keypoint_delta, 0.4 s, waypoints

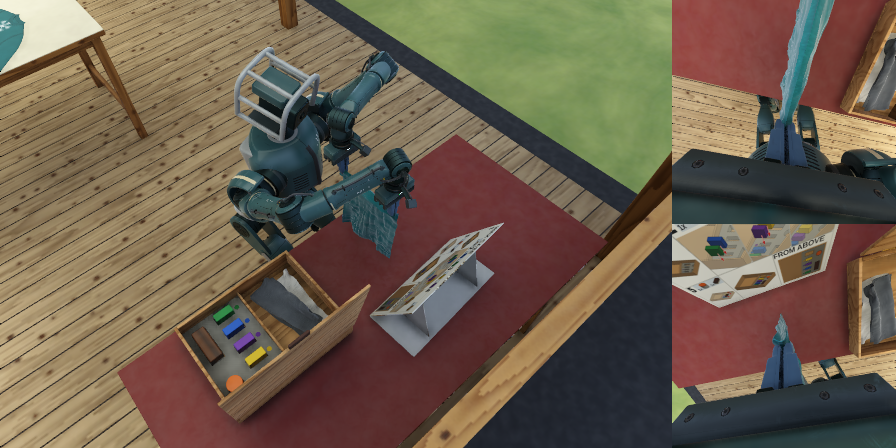R 128 1150 837, 0 100 1, -77 1 -63, 2. L -15 1155 1005, 1 100 0, -76 1 -65, 2. Base. Camera 1485, -3 82 57, 100 3 0

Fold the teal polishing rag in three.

R498500501497500496504500502 L501500499503501503496501497
